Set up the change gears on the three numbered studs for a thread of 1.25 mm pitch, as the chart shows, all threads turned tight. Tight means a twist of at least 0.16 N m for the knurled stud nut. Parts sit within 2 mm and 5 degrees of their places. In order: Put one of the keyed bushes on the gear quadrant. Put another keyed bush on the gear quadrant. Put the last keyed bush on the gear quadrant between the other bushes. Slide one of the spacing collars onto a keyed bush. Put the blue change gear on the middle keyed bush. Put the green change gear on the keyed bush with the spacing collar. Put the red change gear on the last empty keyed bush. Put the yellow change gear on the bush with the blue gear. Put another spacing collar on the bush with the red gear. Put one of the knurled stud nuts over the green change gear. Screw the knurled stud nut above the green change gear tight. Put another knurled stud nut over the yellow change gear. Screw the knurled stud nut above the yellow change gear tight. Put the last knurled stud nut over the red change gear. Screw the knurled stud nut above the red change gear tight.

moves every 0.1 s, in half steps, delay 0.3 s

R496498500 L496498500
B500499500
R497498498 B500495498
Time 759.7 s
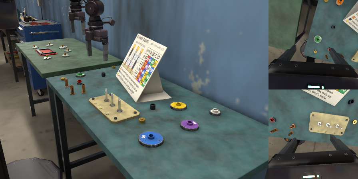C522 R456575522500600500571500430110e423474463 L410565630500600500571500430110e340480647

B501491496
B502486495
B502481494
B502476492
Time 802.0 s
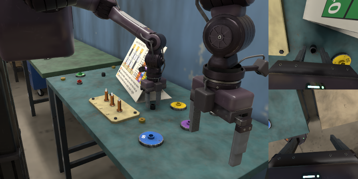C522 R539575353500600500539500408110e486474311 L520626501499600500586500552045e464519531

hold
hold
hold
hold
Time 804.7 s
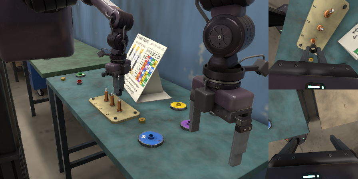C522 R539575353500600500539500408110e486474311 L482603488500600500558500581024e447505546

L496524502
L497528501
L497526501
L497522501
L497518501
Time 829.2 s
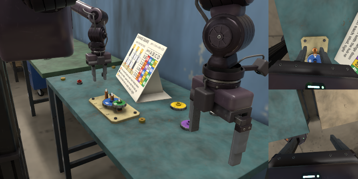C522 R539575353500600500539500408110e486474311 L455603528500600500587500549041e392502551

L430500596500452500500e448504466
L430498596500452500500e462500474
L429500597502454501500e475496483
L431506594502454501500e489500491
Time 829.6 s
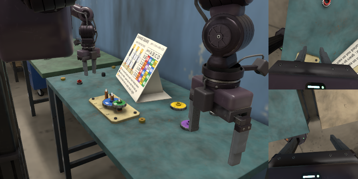C522 R538575353500600500539500408110e486474311 L439604550500600500563500577044e374501543

L441526579502460501500e505502503
L454548561502470501500e519504511
L473554537500482500500
L489544514
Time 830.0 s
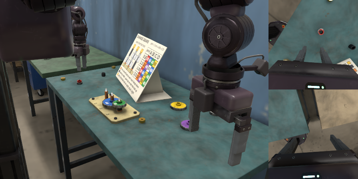C522 R538575353500600500539500408110e486474311 L424604572500600500531500595044e368501539

L496524500503498499500
hold
hold
hold
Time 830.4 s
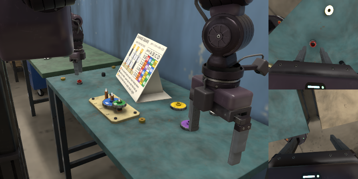C522 R538575353500600500539500408110e486474311 L417615582500600499516501599044e372501542

hold
hold
L503498499
L504498498
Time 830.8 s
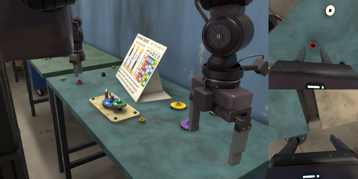C522 R538575353500600500539500408110e486473311 L417616581500600500515500599044e372501542

hold
hold
hold
L497520498
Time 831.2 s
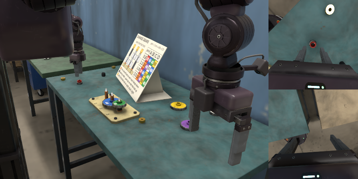C522 R538575353500600500539500408110e486474311 L418616581500600500516500599044e372501542

L497542498
L498546499
L500538500
L498522499
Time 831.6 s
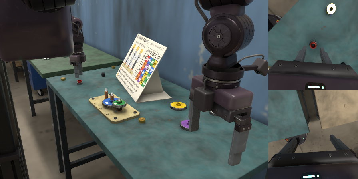C522 R538575353500600500539500408110e486474311 L418619581500600500516500599044e374501543

hold
hold
L498496499500500500460
L500498500500500500460
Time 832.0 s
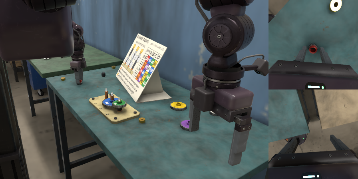C522 R539575353500600500539500408110e486474311 L418626581500600500516500599044e380502546

L501500498500500500460
hold
L498498499
L498498499500500500472
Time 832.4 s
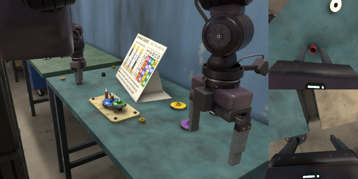C522 R538575353500600500539500408110e486473311 L418626581500600500516500599044e380502546

hold
hold
hold
hold
hold
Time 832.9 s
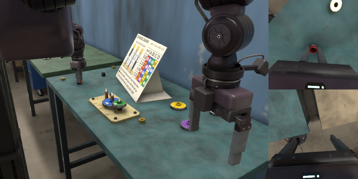C522 R538575353500600500539500408110e486474311 L418626581500600500516500599024e380502547

hold
hold
hold
L497496498
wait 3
L499474497
L499444497
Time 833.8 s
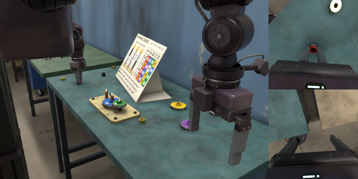C522 R538575353500600500539500408110e486474311 L417626581500600500516500599024e379502546

L501416494500498500500e455486475
L508398484500494500500
L525408459500480500500
L548432433500464500500
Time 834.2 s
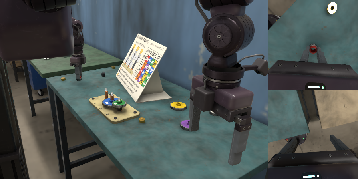C522 R538575353500600500539500408110e486474311 L418618581500600500515500599024e375501544

L564464415499454502500
L572490405497450501500
L573500404498448499500e529508522
L569500402500448500500e540512527
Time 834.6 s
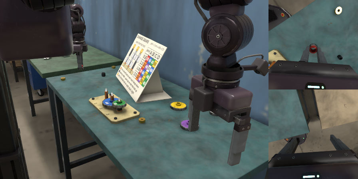C522 R538575353500600500539500408110e486474311 L425600570500600501495499600024e366499538

L569498402500448500500
L568498403498446499500
L568500403498446499500
L569498402500446500500
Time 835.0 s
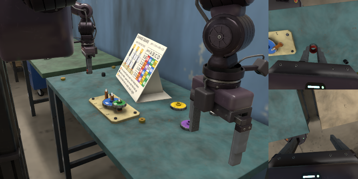C522 R539575353500600500539500408110e486474311 L441600549499600501457499590024e373501543

L567498405500448500500
L562500414498454499500
L544510440498466499500e586506513
L521520466500480500500e560502506
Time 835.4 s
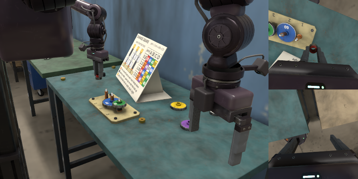C522 R538575353500600500539500408110e486474311 L457600527499600500425499566024e391502551

L506514487
L498504499
hold
hold
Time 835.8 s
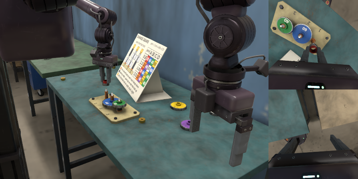C522 R539575353499600500539500408110e486473311 L465603515499600500412499548024e410503554

hold
hold
hold
L499500502
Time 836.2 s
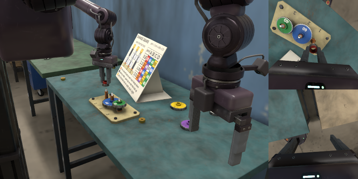C522 R538575353500600500539500408110e486473311 L465603515499600500412500548024e411503554

hold
hold
L497498501
hold
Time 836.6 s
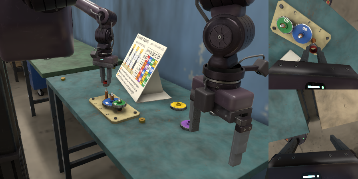C522 R539575353500600500539500408110e486473311 L465603516499600500412499548024e411503554

L497506501500498500500
L497518498
L497524498501498498500
L496526500
L497524501
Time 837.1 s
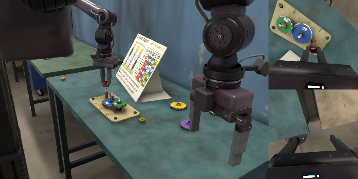C522 R538575353500600500539500408110e486473311 L465604516499600500412499547024e411503554

L497520501498500499500
L498518499
L498518499
L497512501
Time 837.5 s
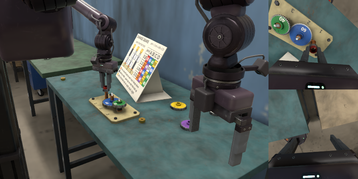C522 R538575353500600500539500408110e486473311 L465610515500600500412500547024e413505554

L497504501
hold
hold
hold
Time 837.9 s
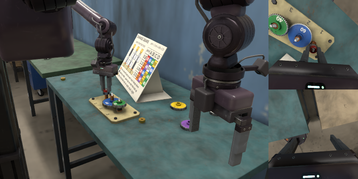C522 R539575353500600500539500408110e486473311 L465614515500600500412500547024e413507554

hold
L497514501
L497528501
L498532499
L498528499
L498516499
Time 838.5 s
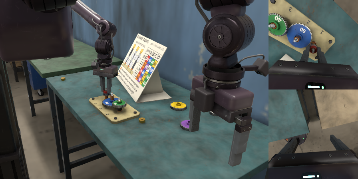C522 R538575353500600500539500408110e486473311 L465616515500600500412500547024e414507554

L497504501
hold
hold
L498500499500500500514
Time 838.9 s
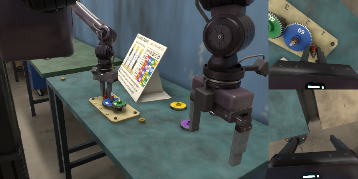C522 R539575353500600500539500408110e486473311 L465621515500600500412500547024e416510554

hold
hold
hold
hold
hold
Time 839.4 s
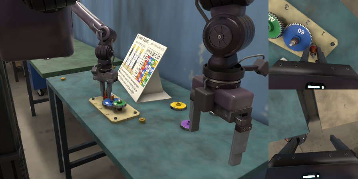C522 R538575353500600500539500408110e486473311 L465621515500600500412500547028e416510554

L497474501
L500448500
L512426496500502500500
L527418486500506500503
L559444473502514501500e571482499
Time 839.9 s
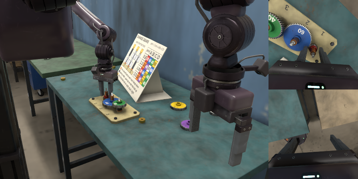C522 R539575353500600500539500408110e486473311 L465619515500600500412500547038e415509554

L590478459501520503505
L607494455499522502500
L608498453500522500500
L605498458501522498500
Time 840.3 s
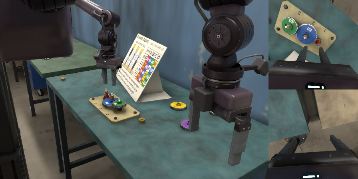C522 R538575353500600500539500408110e486474311 L472604512501600500414501552038e420504554

L603498465501522498500
L607498478500522500500e591498447
L610498492498522499503e580494446
L612498508499522497500e572492443
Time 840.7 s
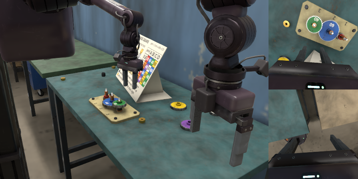C522 R539576353499600500539500408110e486473311 L497604502499600500424499565043e446506547

L611500518501522498500
L610500523500522500500
L605506524500522500500
L587528522501518498500
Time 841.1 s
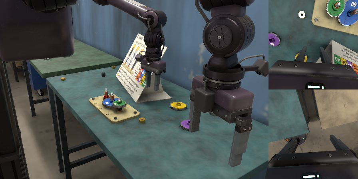C522 R539575353500600500539500408110e486473311 L522604499499600500437500578043e464505534

L564550518499512497500
L535552512499506497500
L510540506502502497500
L498522503
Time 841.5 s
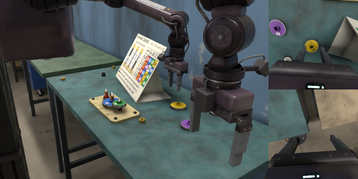C522 R539575353500600500539500408110e486473311 L545607503498600500450499587046e479507516

L495506504501500498500
hold
L493500500
hold
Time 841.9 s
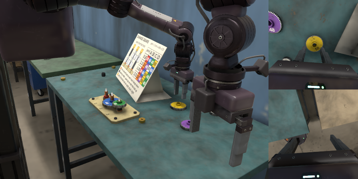C522 R539575353500600500539500408110e486473311 L551616504500600500453500588046e482515505

hold
L495498501
hold
L493510503
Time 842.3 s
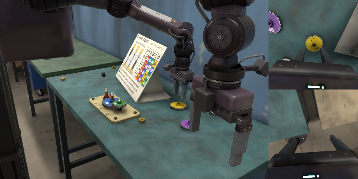C522 R539575353500600500539500408110e486473311 L551616505500600500453500588046e482515505

L492532505
L492546505e507540453
L493544503500500500500e505544442
L496528500
hold
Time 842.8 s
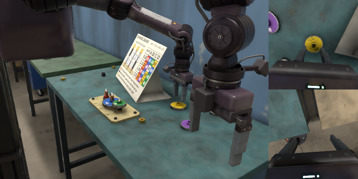C522 R539575353500600500539500408110e486473311 L551619505500600500453500588046e482517502

hold
hold
L492498502500500500460
L493498500500500500460
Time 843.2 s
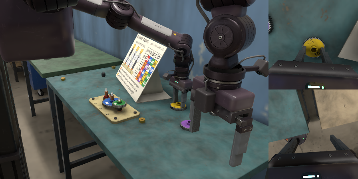C522 R539575353499600500539500408110e486473311 L551626505499600500453500588046e483524494

L491498499500500500460
L491496499
hold
L492496502500500500470
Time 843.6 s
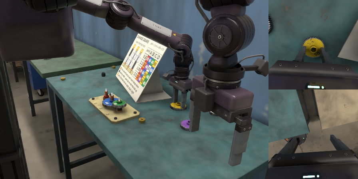C522 R539575353500600500539500408110e486473311 L551627506499600500453500588046e483524493

hold
hold
hold
hold
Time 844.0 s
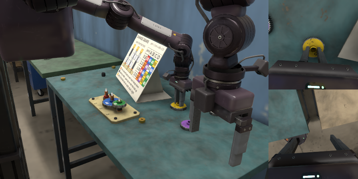C522 R539575353500600500539500408110e486473311 L551627506499600500453500588025e483524493

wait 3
L493472500
L491440499
L487404502
L476384497
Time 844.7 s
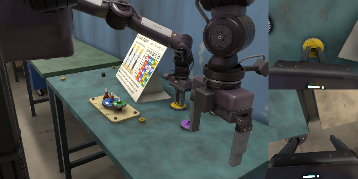C522 R539575353500600500539500408110e486473311 L550626505499600500453499588025e483524493

L452406490
L430440483
L416462480
L399478478
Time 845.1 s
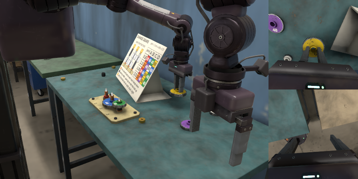C522 R539575353499600500539500408110e486473311 L548606505500600500453500588025e480510512

L382494475500496500500e443488563
L375498475500484500500e437494558
L380498478497464501500e437502550
L398498487497438501500
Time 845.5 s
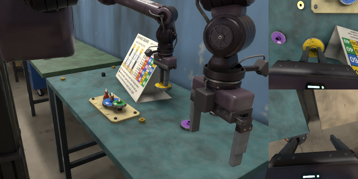C522 R539575353499600500539500408110e486473311 L528600501500600501453499588025e468504530

L419498498499418502500
L441498504499412502500e468500518
L454500507499410502500e476492513
L458498507500410500500e474500512
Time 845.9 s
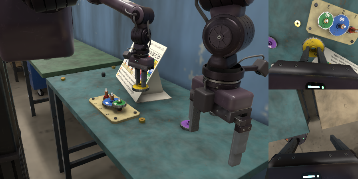C522 R538575353500600500539500408110e486473311 L504600497501600500424500565025e454504543

L455498508500410500500
L455496508500410500500
L455496508499410502500e471492513
L456498506500410500500e471490513
